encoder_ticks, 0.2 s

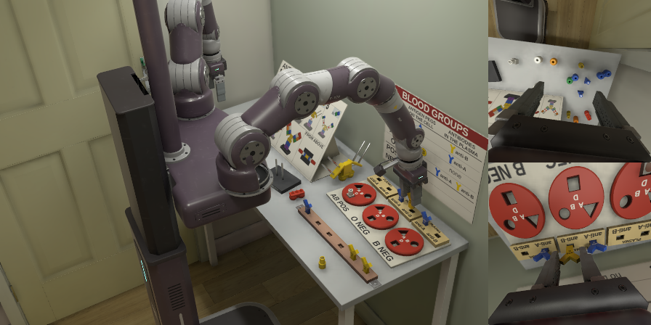R joints -1 59 23 66 -1 24 3, 562 -185 82, 13 -1 -99, 3 100 -1, 38. L joints 60 25 28 103 0 24 -60, 239 500 199, 0 0 -100, 0 100 0, 94. Torso joints 804. Base. Camera -316 -1201 1164, 28 76 -58, 91 -40 -8
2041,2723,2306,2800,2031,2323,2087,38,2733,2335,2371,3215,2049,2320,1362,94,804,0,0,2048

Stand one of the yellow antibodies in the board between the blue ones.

2042,2749,2300,2777,2038,2320,2080,32,2734,2335,2371,3215,2049,2320,1361,94,804,0,0,2048
